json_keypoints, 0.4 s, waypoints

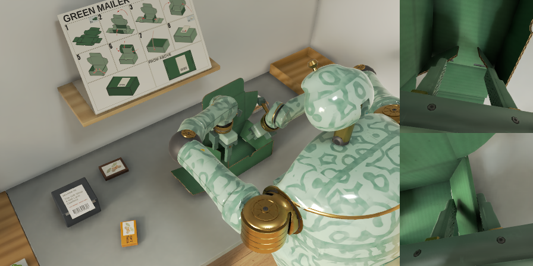R 536 -193 809, 53 0 -85, -1 -100 -1, 33. L 523 -20 841, 1 1 -100, -100 5 -1, 60. Base. Camera -270 685 1982, 56 -43 -70, -62 -78 -2
{"right": {"points": [473.0, -193.2, 911.2, 536.3, -166.3, 809.3, 535.8, -219.4, 808.9]}, "left": {"points": [522.3, -20.9, 960.8, 483.2, -17.4, 840.6, 562.8, -21.6, 841.0]}, "base": [0.0, 0.0, 0.000]}

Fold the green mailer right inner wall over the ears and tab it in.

{"right": {"points": [475.1, -200.7, 892.7, 535.7, -183.4, 789.1, 542.3, -218.1, 793.2]}, "left": {"points": [523.0, -20.6, 953.5, 483.7, -17.3, 833.4, 563.4, -21.8, 833.7]}, "base": [0.0, 0.0, -0.001]}
